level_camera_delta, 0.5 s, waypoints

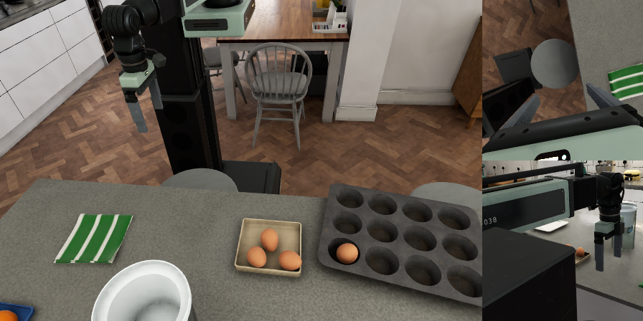R -288 457 743, 0 100 0, -16 0 -99, 110. Camera 1571, -4 65 76, 100 7 0

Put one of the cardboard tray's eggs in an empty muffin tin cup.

R499604500
